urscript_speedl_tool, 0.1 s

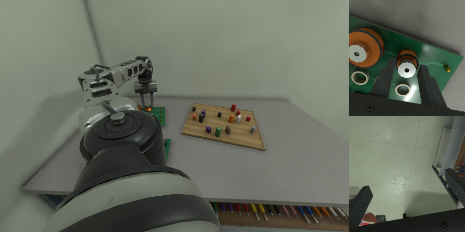R 358 33 -178, 0 100 0, -31 0 95, 110. L -144 350 657, 0 100 0, 99 0 17, 35. Base. Head 72 33. Camera 408, 0 55 84, 100 0 0

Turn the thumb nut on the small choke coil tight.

speedl(in_tool([0.000, 0.000, 0.000, 0.00, 0.00, 0.00]), a=5) # right
rq_move(0) # right
speedl(in_tool([0.000, 0.000, 0.000, 0.00, 0.00, -2.23]), a=5) # left
rq_move(175) # left
set_base([0.000, 0.000, 0.00])
set_head([0.00, 0.00])
